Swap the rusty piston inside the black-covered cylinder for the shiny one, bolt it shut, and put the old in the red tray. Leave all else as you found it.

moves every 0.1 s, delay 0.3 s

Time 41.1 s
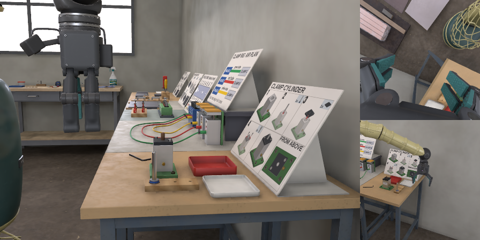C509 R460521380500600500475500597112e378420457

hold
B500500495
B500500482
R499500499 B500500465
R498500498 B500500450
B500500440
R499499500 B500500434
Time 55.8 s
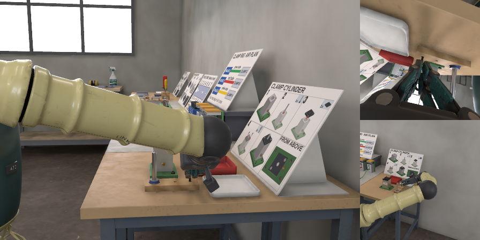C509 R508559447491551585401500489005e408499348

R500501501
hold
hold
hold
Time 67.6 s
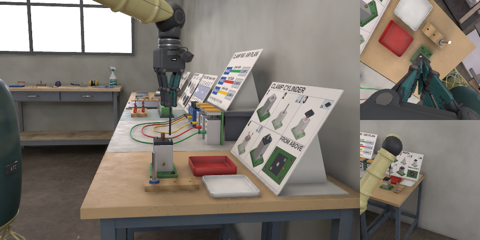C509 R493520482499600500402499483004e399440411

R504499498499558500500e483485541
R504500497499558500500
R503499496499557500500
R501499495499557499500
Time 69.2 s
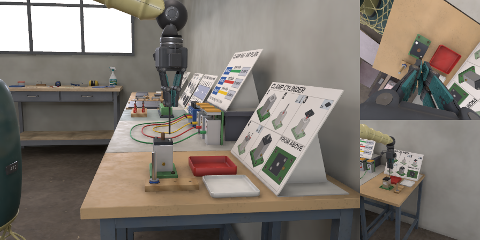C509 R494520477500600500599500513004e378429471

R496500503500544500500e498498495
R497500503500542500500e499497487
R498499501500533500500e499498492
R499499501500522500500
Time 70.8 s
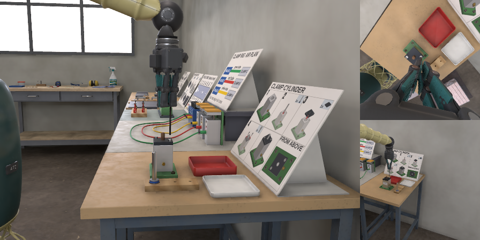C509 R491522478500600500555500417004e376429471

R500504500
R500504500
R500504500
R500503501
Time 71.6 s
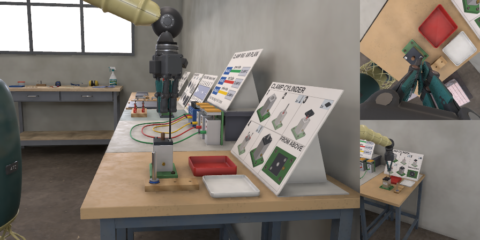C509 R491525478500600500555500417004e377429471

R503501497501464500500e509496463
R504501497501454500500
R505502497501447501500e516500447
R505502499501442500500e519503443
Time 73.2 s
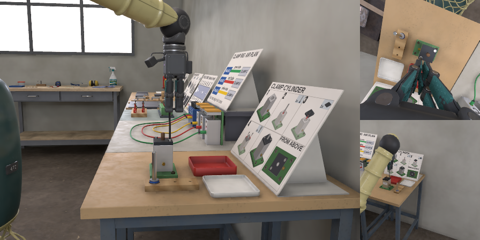C509 R496524480500600500465500594004e403445407

R495502503501441501500e518525476
R495502502501441500500e517525477
R494502501501442500500e515526478
R494502500501443501500e514526479
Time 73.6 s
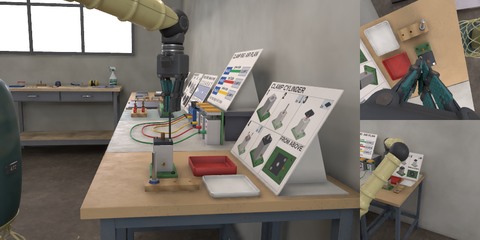C509 R494524482500600499402500522004e411454397

R495502499501444501500e514526481
R496502498502444501500e513525482
R497502496502443502500e513525483
R497502496501443502500e513525484
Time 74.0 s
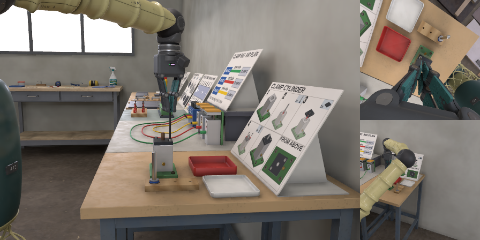C509 R492524482501600499419500441004e417465389

R498502496501444501500e512525486
R499502495501446501500e511524488
R500502495500448501500e511523490
R501502496500451501500e511521493
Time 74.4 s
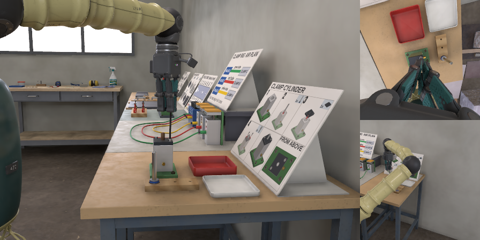C509 R491524480501600500490500401004e421474382

R502502497500459501500e508517495
R502502498500470501500
R501501499500483500500
R500498500500496500500
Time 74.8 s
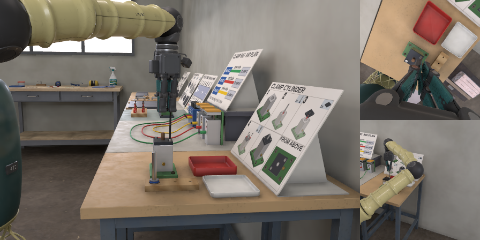C509 R491524478500600500548500412004e425483379

R500493500500502500500
R500488500500502500500
R499490500
R499495501
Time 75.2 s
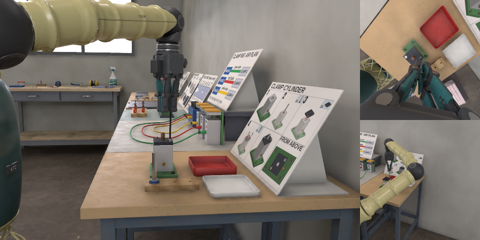C509 R492522478500600500559500419004e426483379

hold
hold
R500500500
R500500500500506500500
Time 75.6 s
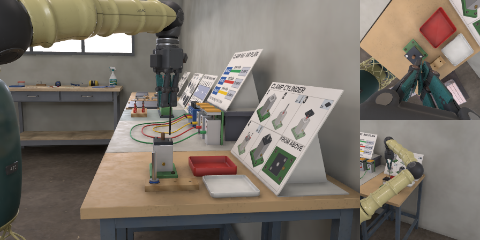C509 R491520478500600500558500419004e425482380

R500500502500516500500e499496501
R499499504500528499500
R499499504500540499500e493486505
R499499505499549500500e491483508
R500499505500553500500e490480510
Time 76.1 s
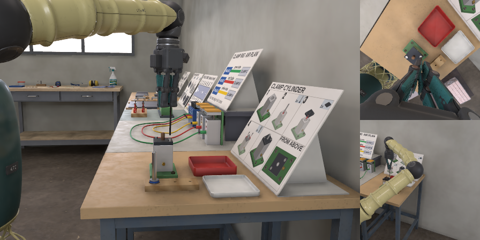C509 R491520478500600500544500410004e424479380

R501499505500555499500e488477511
R501499504500555499500e488477512
R502500504500555500500e489478513
R504500504499555500500e489478515
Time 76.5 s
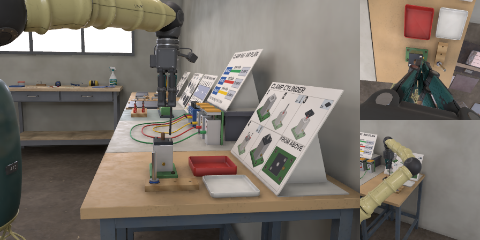C509 R491520480500600500462500407004e420471384

R504499502499556499500e487477516
R504499502499557499500e486477517
R504500500500557499500e485477518
R505501499500558500500e485477519
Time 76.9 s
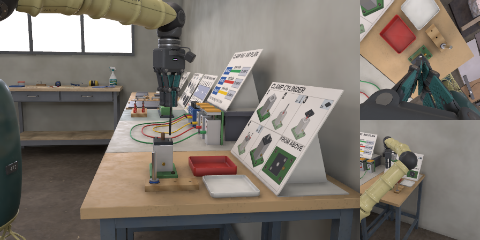C509 R493520482500600500406500466004e415461391

R504500498500558500500e484477520
R504499498499558499500e483477522
R503499497499558499500e482477524
R502500496499558500500
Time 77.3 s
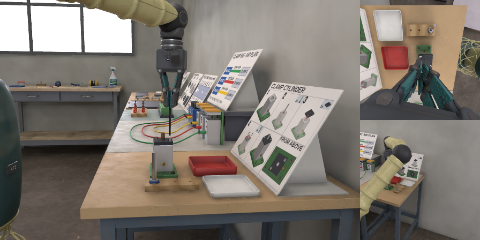C509 R495520482499600501413499550004e408451399

R501500495500558500500e481478527
R500500495499558499500e480480527
R499500495499558499500
R498500496500557500500
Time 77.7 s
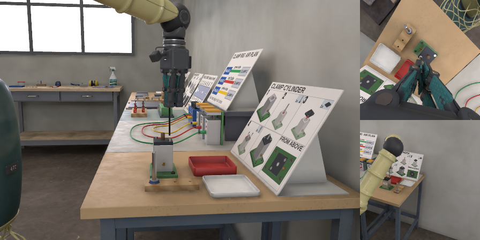C509 R496521480499600501483499599004e400442410

R497499496500557500500e479482537
R497500496499558500500e479483540
R496500497499558500500e480485543
R495500499499558500500e480488546
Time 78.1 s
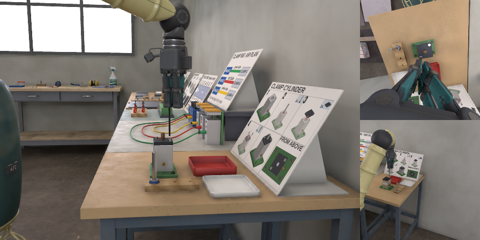C509 R495521478500600501565500576004e391433425

R494500500499558500500e480491549
R494500501499558499500e481494551
R496500502499556499500
R496500502499551500500
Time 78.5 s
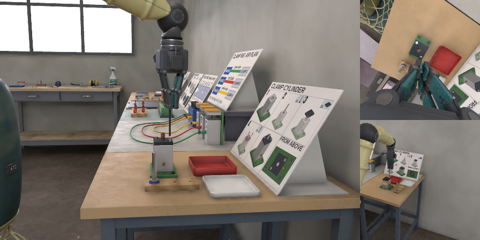C509 R494521477500600500600500510004e383428444

R497501502500544500500
R498501502500532500500
R498501502500521500500e497503518
R500502501500510500500
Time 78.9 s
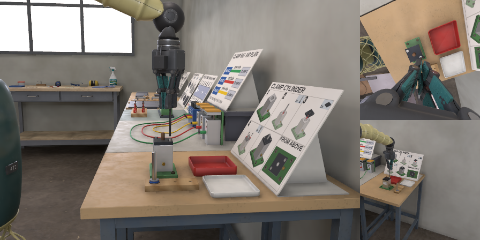C509 R492522478500600500576500435004e377428466

R500503500
R500504500
R500504500500500500500
R500504500
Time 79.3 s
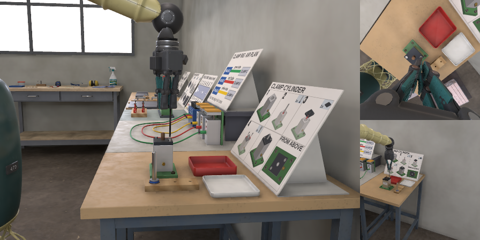C509 R491522478500600500556500417004e377429471

R499504500
hold
R500501501
hold
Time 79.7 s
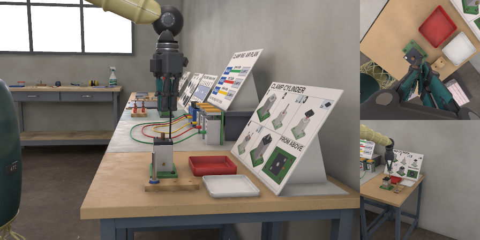C509 R491524478500600500556500417004e377429471

hold
R500501499500490500500
R501501498500477500500
R502501497500464500500e509496463
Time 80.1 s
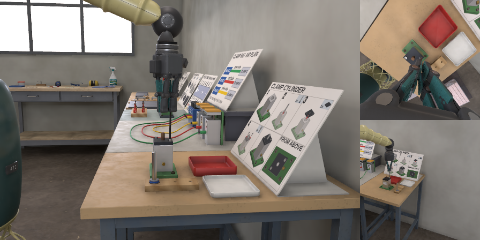C509 R491524478500600500556500417004e377429471

R504501497501454501500
R505502497501447501500
R505502499501443500500e518503446
R505502500501441500500e519506445
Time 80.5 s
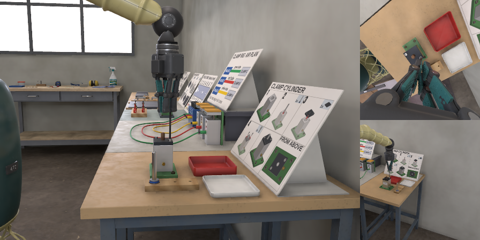C509 R492524477500600499589500454004e380428457

R505502501501440501500e521510447
R505502502501441501500e523514449
R505502503501441501500e523517452
R504502504502441501500e524519456
